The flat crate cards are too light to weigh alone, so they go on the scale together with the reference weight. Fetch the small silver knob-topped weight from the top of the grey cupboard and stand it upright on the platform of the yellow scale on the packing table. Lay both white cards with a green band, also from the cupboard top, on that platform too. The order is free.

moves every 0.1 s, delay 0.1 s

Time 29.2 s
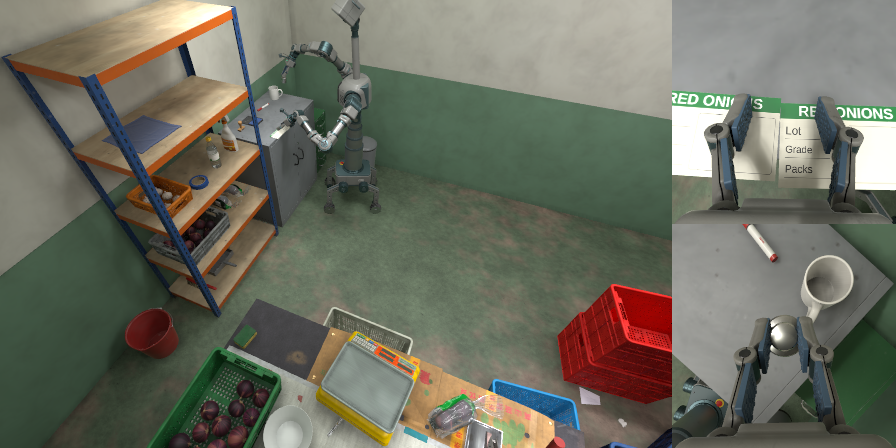C548 R394800929447583481465500594023e482735888 L394852819429564530539500592058e483846749

L506505497
L505499497
L504493498
L504488499503498499500
L505486498507496499496
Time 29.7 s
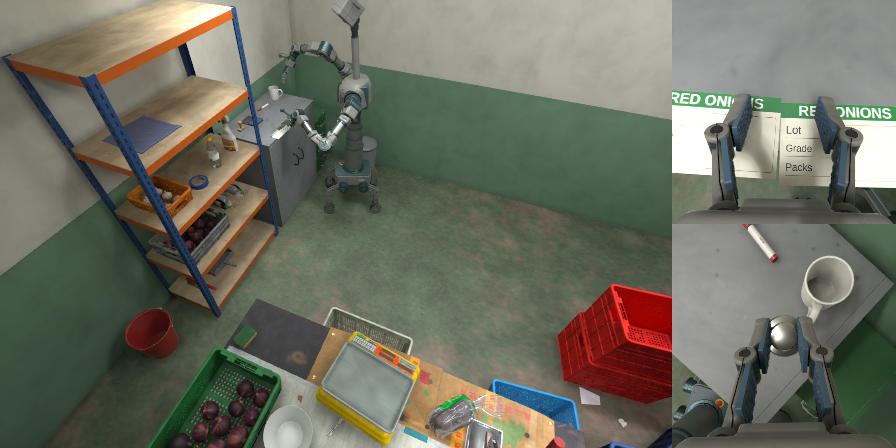C548 R394800929447583481465500594023e482735888 L395851818430565530539500592058e483846748

L509488497511495499500
L511490496514493500496
L513494495515492500500
L513498495515492500497
L513499495515492500500
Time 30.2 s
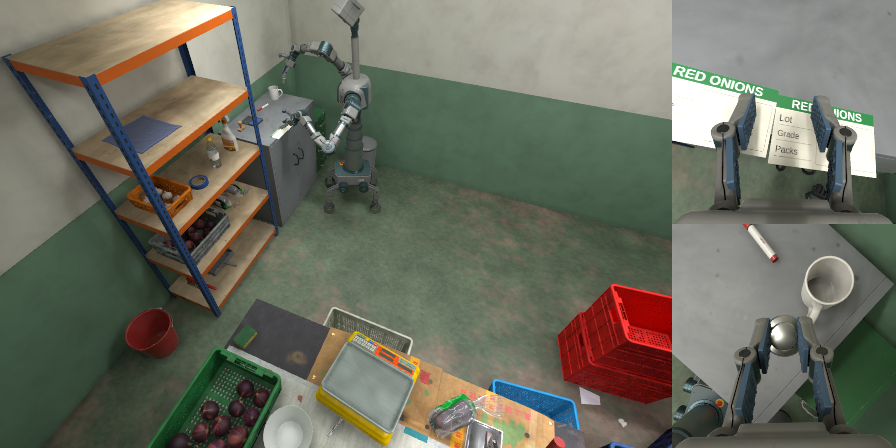C548 R394800929447583481465500594023e482735888 L400846816427558535527477593049e489848746

L513499495515491500500
L513499495515491499497
L512499495515492499494
L512499495515492500500
L513499495515492500497
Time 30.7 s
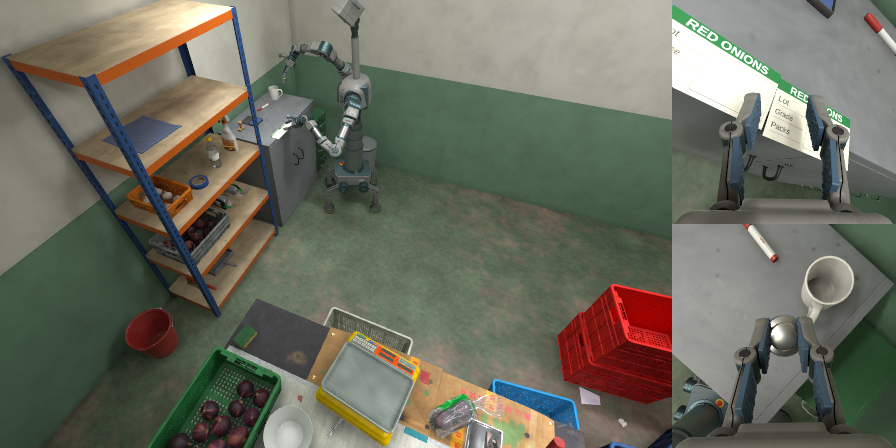C548 R394800929447583481465500594023e482735888 L406846813421548539512450586042e501855744

L513499494515491500500e523513503
L513499495515491500497
L513499495516492500500
L512499495515492500500
L510499496512493500500
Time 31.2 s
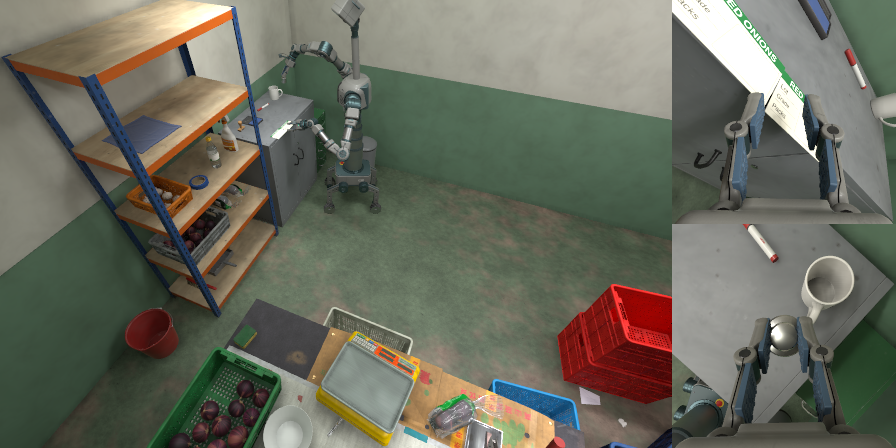C548 R394800929447583481465500594023e482735888 L412847810416538539500429570035e515863747

L508499498508495500500
L505499499504498500500
hold
hold
hold
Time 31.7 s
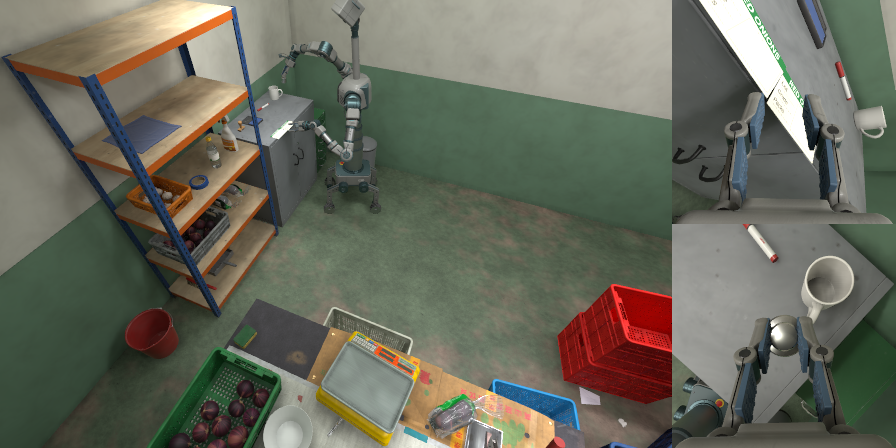C548 R394800929447583481465500594023e482735888 L416847808413533537495420560036e522867750

L501498501
hold
L501498502
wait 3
L501499501503499500500
L501501501506498500500
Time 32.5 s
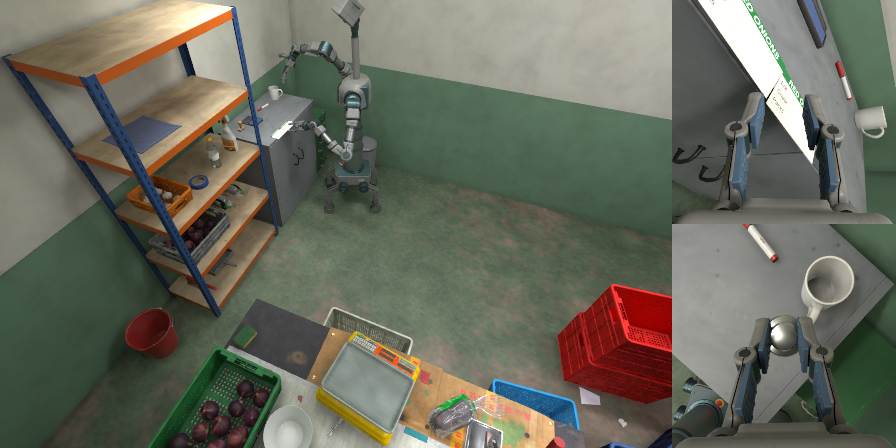C548 R394800929447583481465500594023e482735888 L415847809413533537495420560036e521867751

L501504501510498501500e510508509
L501505502514498501500e514510512
L501506502516497501500e515512516
L501506502516496501500e515512518
L500507502516497501500e514512519
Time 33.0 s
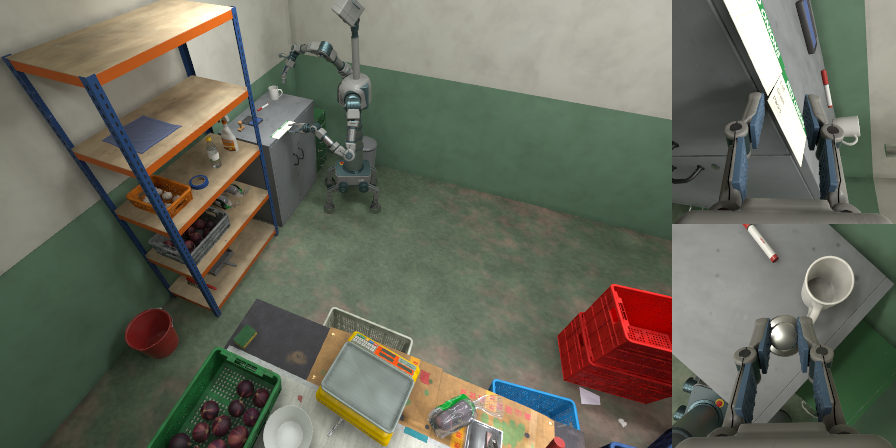C548 R394800929447583481465500594023e482735888 L415850809411524540494409541036e527872756

L500506501517497501500e513511520
L501506501517497501500e513510519
L500505502515497501493e510509519
L496505504512497501500e503507517
L491503506509498502489e495506514
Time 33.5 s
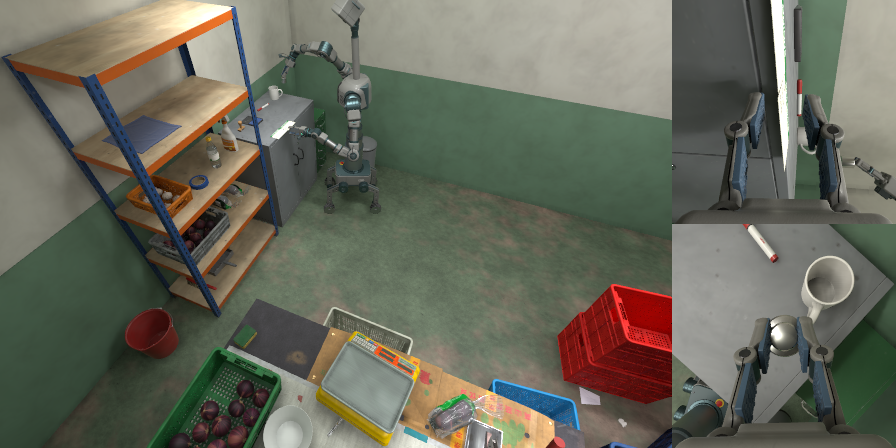C548 R394800929447583481465500594023e482735888 L415854810409511540493401511035e535878767

L486501508505499502500
L484500508502500502500
L487499506
L492498505500500501500
L497498503
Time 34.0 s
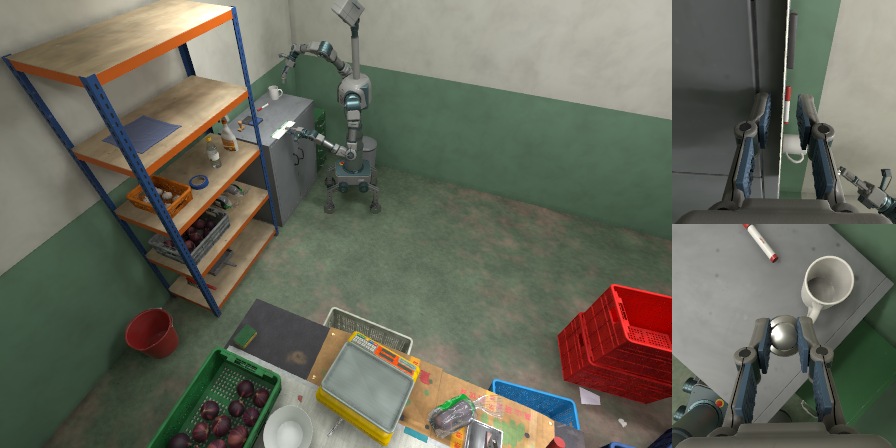C548 R394800929447583481465500594023e482735888 L407855813408504539496400501024e530880772

hold
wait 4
L501499500
hold
hold
L502498500
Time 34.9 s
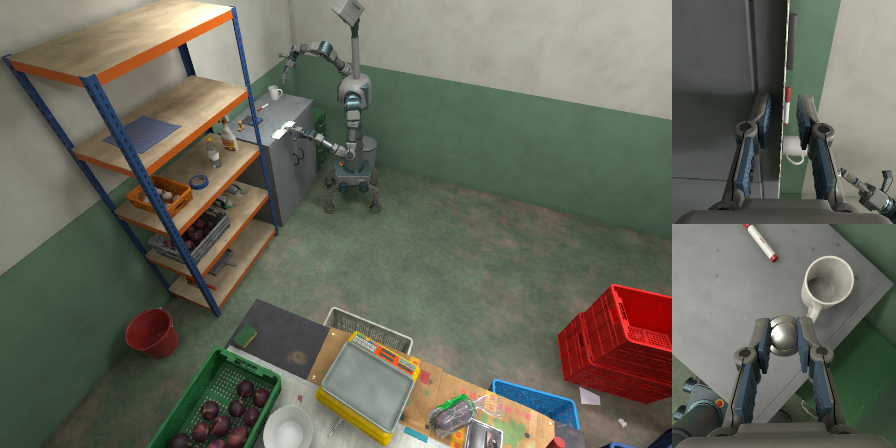C548 R394800929447583481465500594023e482735888 L406856814408504539497400501024e529880773

hold
L501498500500500500476
hold
hold
hold
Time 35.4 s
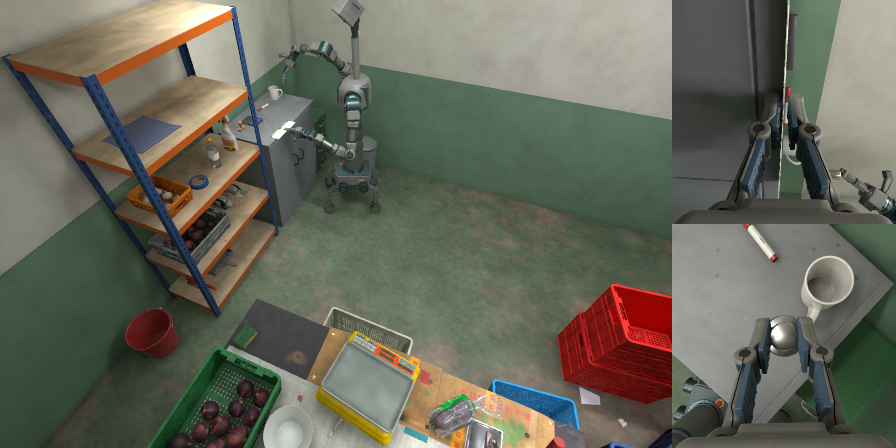C548 R394800929447583481465500594023e482735888 L406856813408504539496400501000e529880773

hold
hold
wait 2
L502493501
L501486501
L498480502499500498500
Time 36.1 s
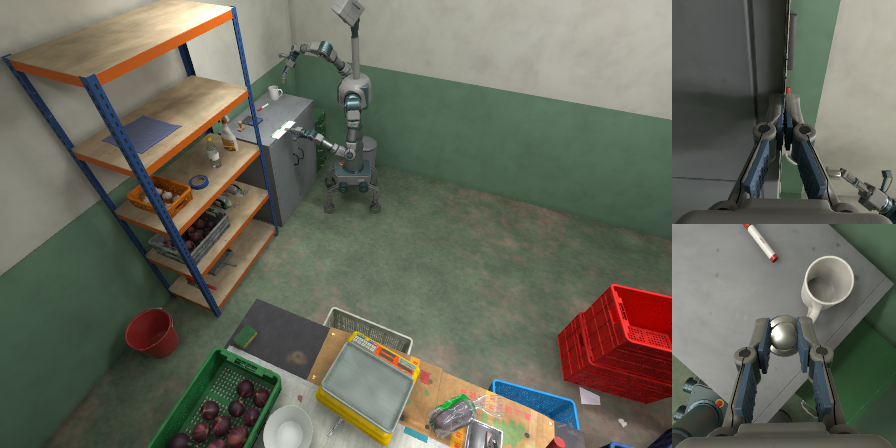C548 R394800929447583481465500594023e482735888 L406855813408504539497400501000e529880773

L495477503498500494500e475499504
L491477505496500490500
L488479506494500488500
L487480507494500486500
L487481507494501485500
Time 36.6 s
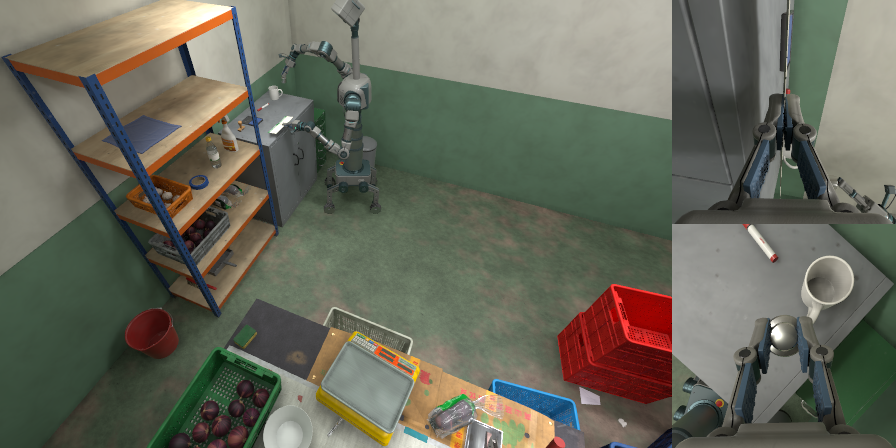C548 R394800929447583481465500594023e482735888 L402844815409518538483402507000e514879776

L488482507494501486500
L489483506494500487500
L491486505495500489500
L495490504497500493500
L499494502499500497500
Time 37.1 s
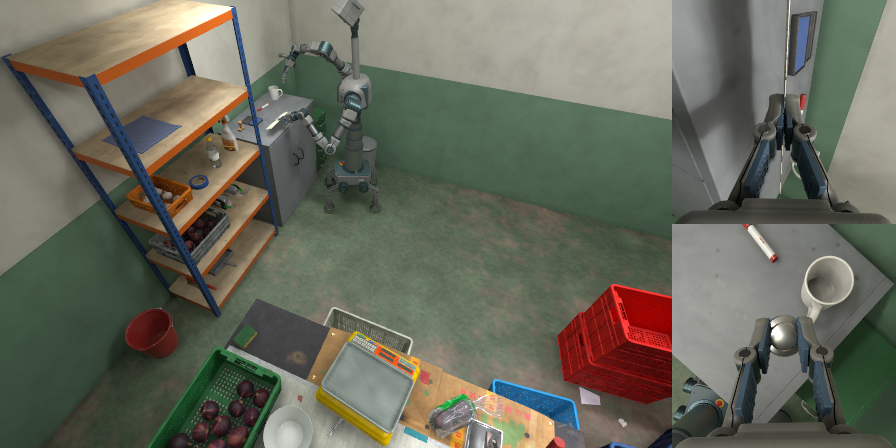C548 R394800929447583481465500594023e482735888 L395836818416542535461409517000e489870777

L501496500500500499500
L501498500
hold
hold
L507498497
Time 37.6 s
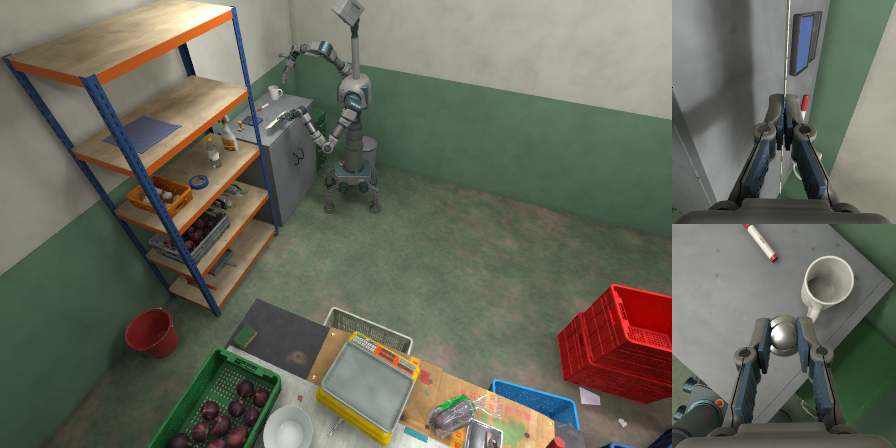C548 R394800929447583481465500594023e482735888 L393835819419547534457412518000e486868777

L513499492499501499500
L521499485499501498500
L528499480499501497500
L532498477498501497500
L533499476498501496500
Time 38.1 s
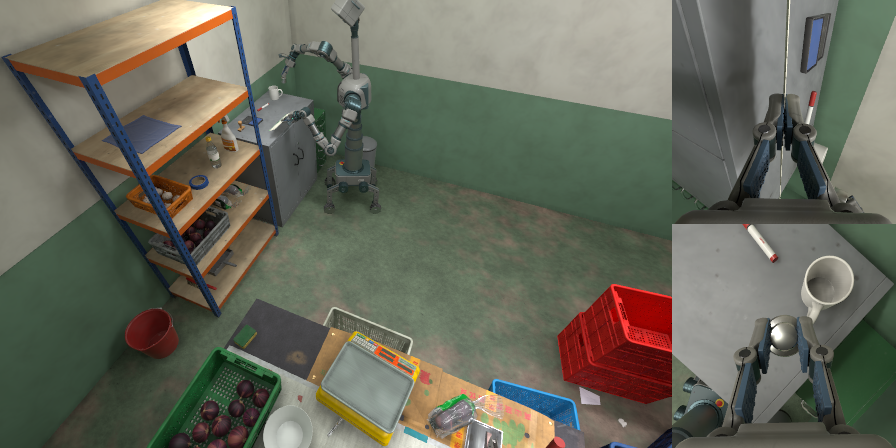C548 R394800929447583481465500594023e482735888 L403835812421550535454413520000e491869772

L533499476498501496500
L530499478498501497500
L523499484499501497500
L515499490499501498500
L508499495
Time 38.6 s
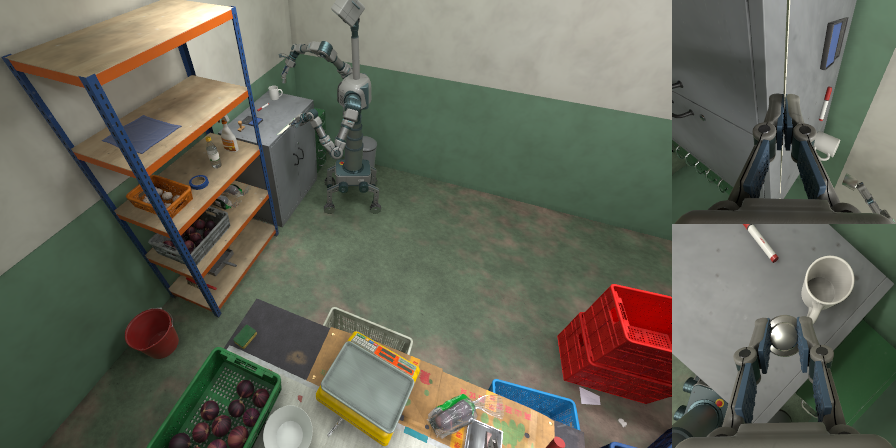C548 R394800929447583481465500594023e482735888 L418835800424555535450417523000e502869762

hold
hold
hold
Re499498506
Re503493512
Re505490516
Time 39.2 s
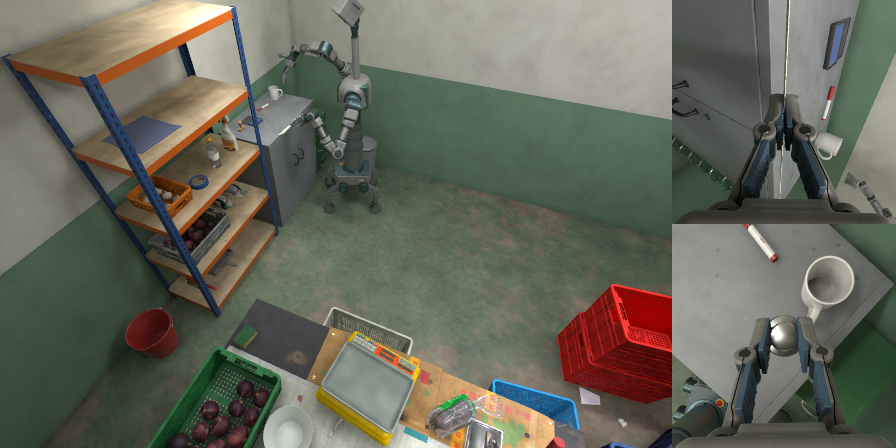C548 R394800929448583481465500594023e482735889 L419835799425556535449417524000e503869760

hold
hold
hold
hold
B500503501
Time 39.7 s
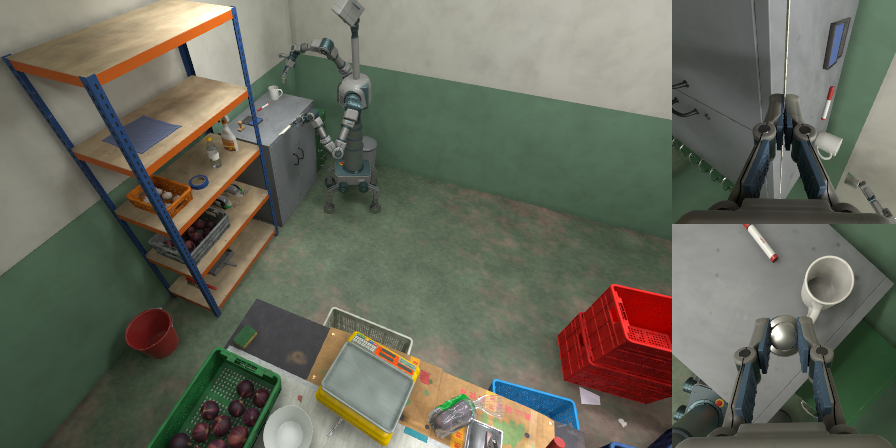C548 R394800929447583481465500594023e484732892 L419835799425556535450417524000e503869760

B500508502
B500513503
B499519504
B499525505
B499530506
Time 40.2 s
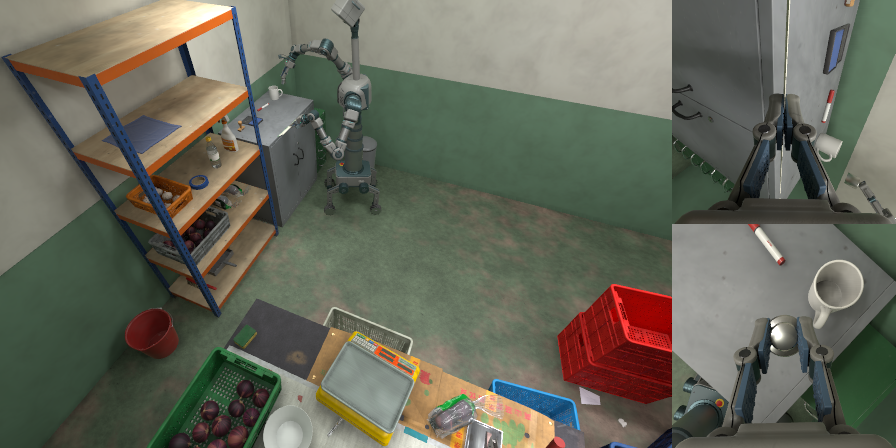C548 R394801924448583480464500593023e484732887 L420835794424556534449417524000e504869755

B499534508
B499539509
B499543510
B499547511
B499551512
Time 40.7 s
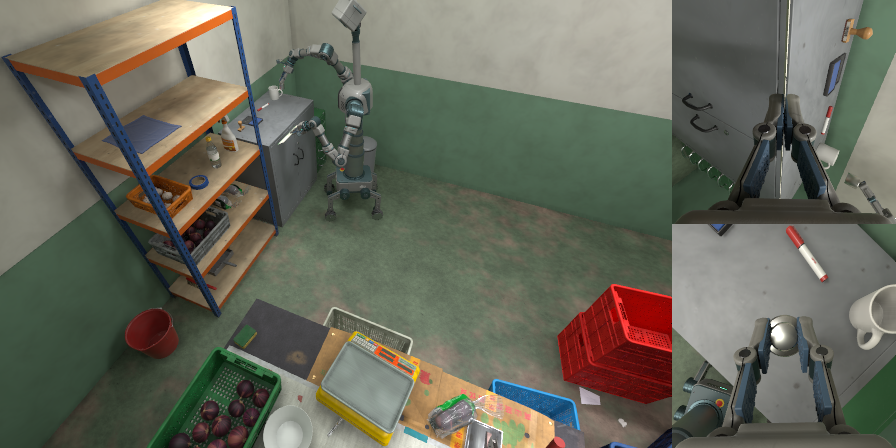C548 R393800898448583478461500592023e485732864 L423835770423556531449417522000e509869734

B498555513
B498559513
B498562514
B498565515
B498567516
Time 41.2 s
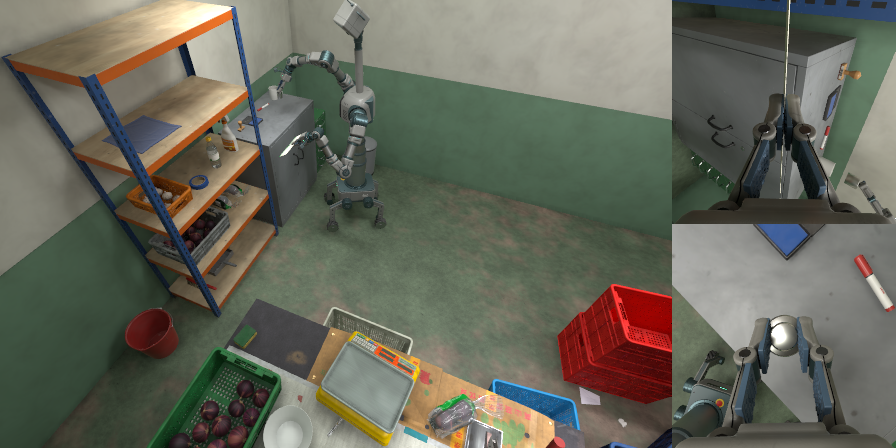C548 R393800860449583476457500590023e486732831 L429835733422556528448417519000e516869701

B498570516
B497571516
B497573516
B497572517
B497573517
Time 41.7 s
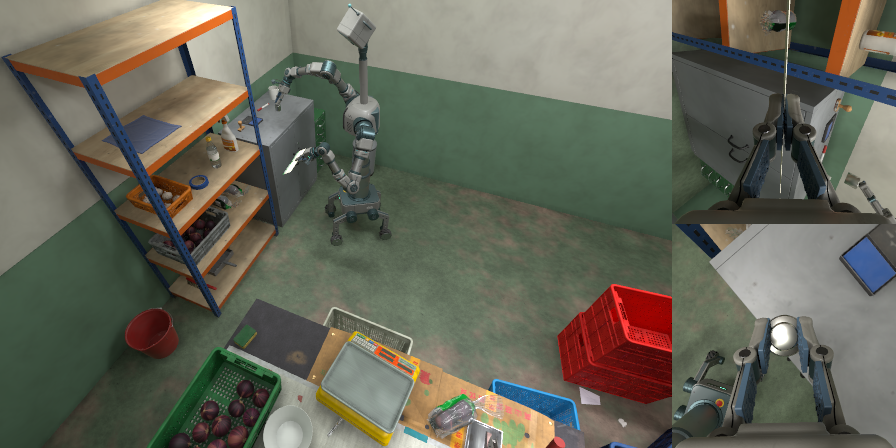C548 R395800817451583473452500588023e490732789 L438835693420556523447417516000e528869661

B498573517
B498572517
B497572516
B497570516
B498569516
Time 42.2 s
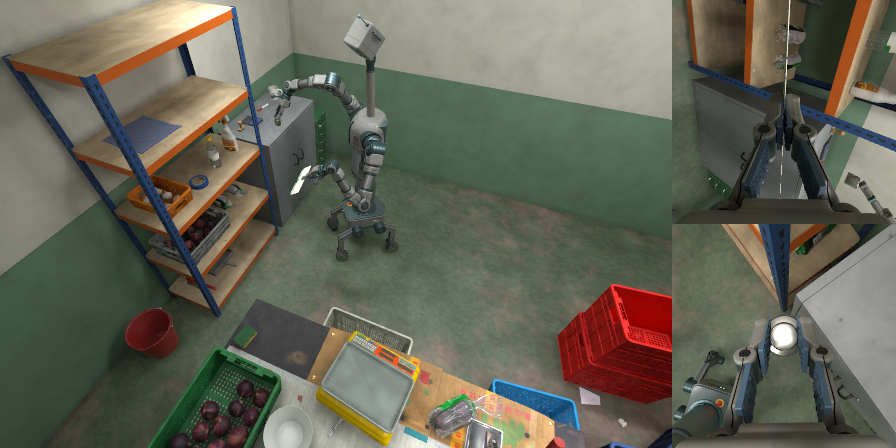C548 R400800767453583470446500584023e497732746 L452835646419556518446417513000e544869621

B498566515
R501498503499500500500 B498564515
B498561514
L501497503 B498559513
B498555512
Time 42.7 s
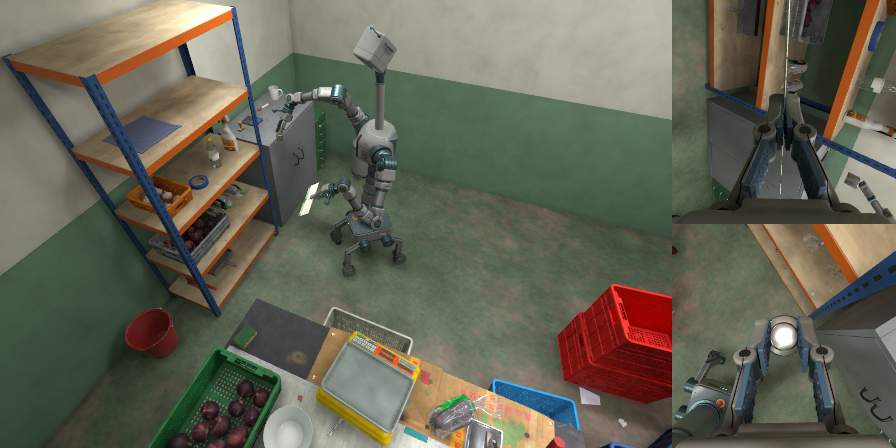C548 R409800717455583467441500581023e506732707 L469835599418556513445417509000e560869585

B498551512
B499547511
B499543510
B499538509
B499534508
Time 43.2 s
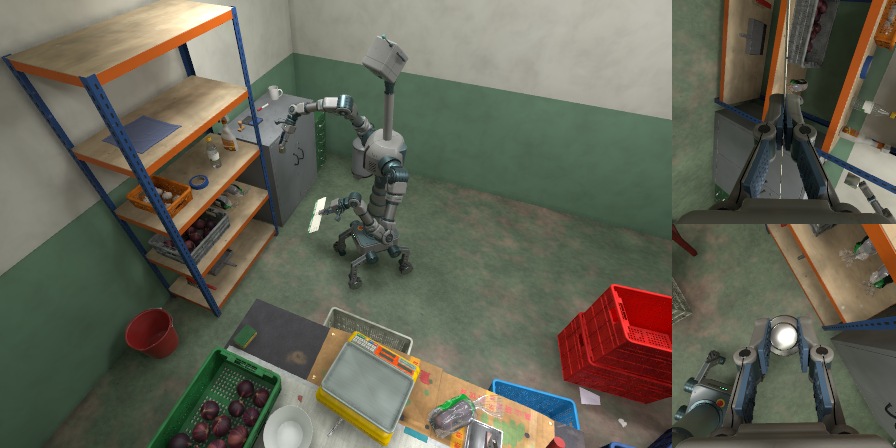C548 R417800687456583465438500578023e514732679 L480835572418556510445417507000e573869559

B499529507
B499523505
B500517504
B500512503
B500507502
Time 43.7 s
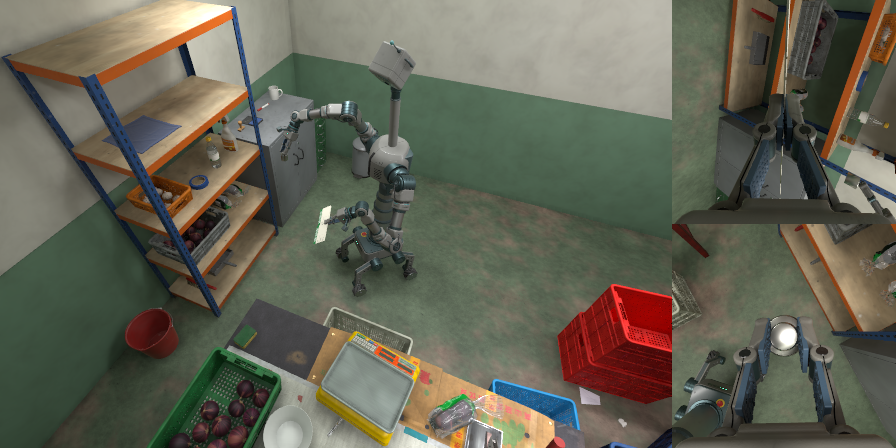C548 R422800666457583464436500577023e519732664 L489835553417556508445417505000e580869545

B500504502
B503507508
B506514518
B509524529
B512533539
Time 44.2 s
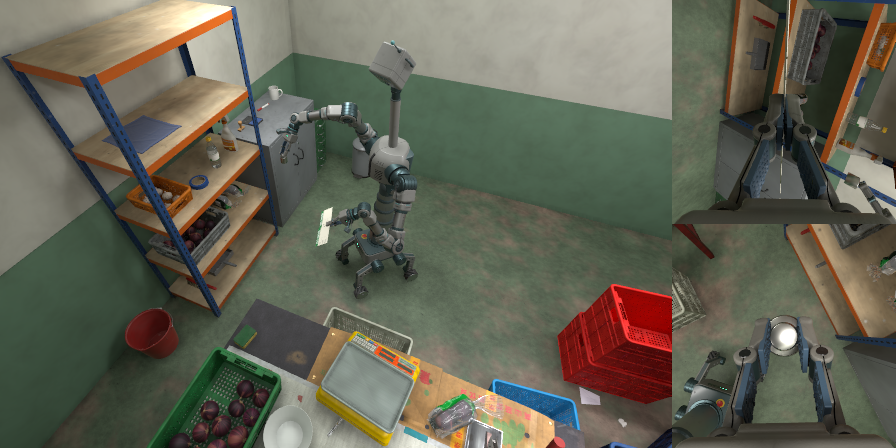C548 R422800660458582462433501575023e519732657 L492834548417556504444417504000e584869540

B515542548
B517548556
B519552564
B520556570
B521560574
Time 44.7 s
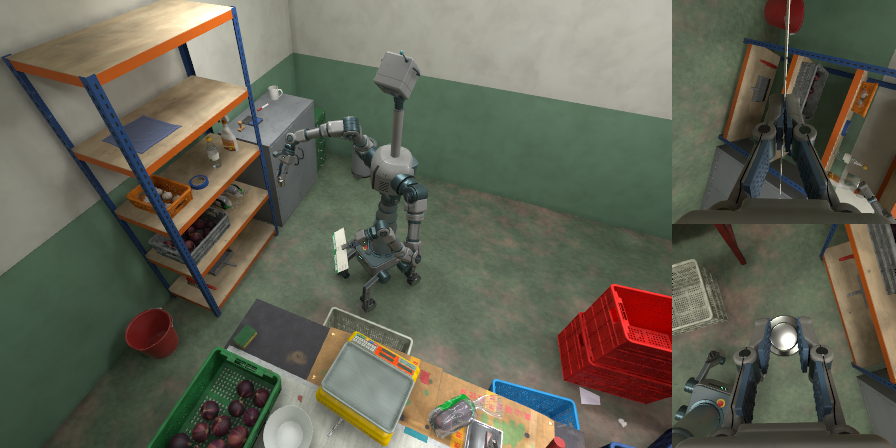C548 R425800601466583455420500560023e522732618 L516835505418556489445417493000e608869517

B521562576
B522564579
B522564578
B521562575
B520561573
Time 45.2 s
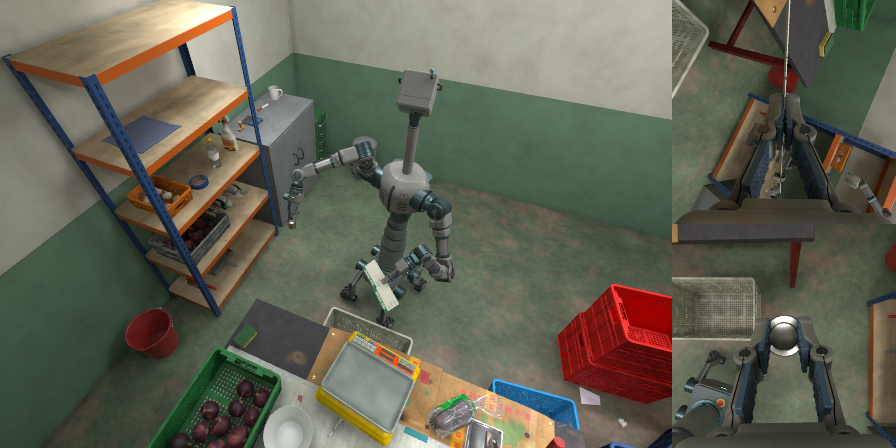C548 R446800529479583448407500537023e536732566 L558835460424556468448417479000e648869494

B519555567
B518550562
B516543553
B513536544
B511529535
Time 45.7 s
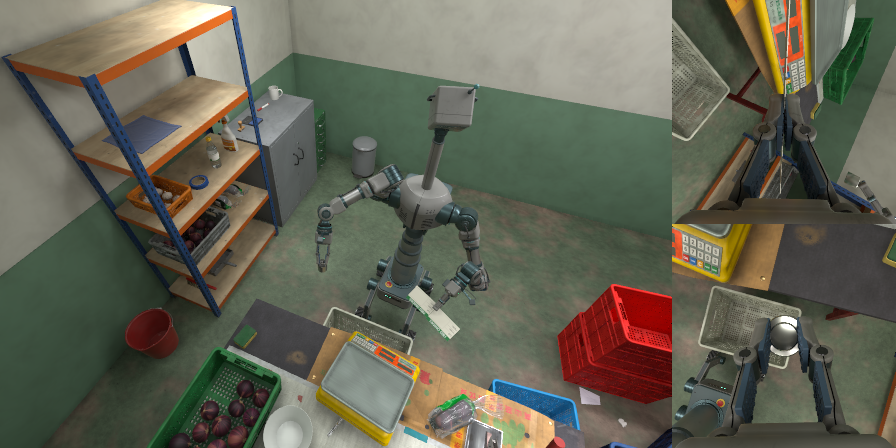C548 R489800460494583445401500511023e561732526 L616836425435556448457417465000e687869483

B508520525
B504511514
hold
hold
hold
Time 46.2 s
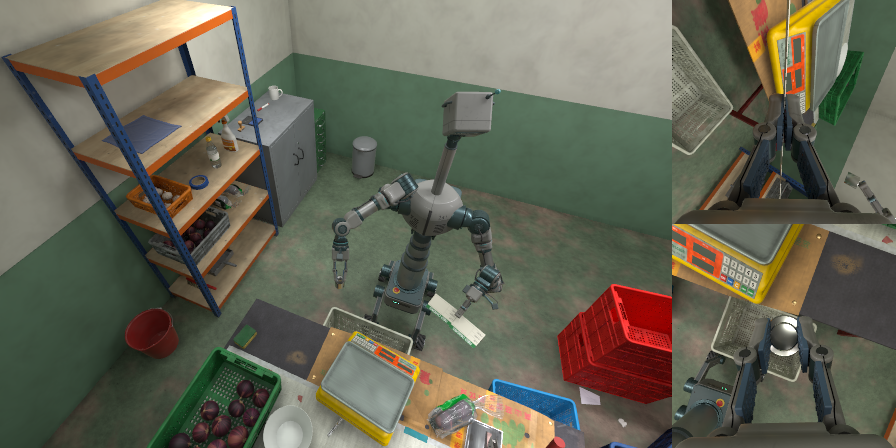C548 R505800443499583444400500502023e570732514 L634836419440556443460417462000e700869482

hold
hold
hold
hold
hold
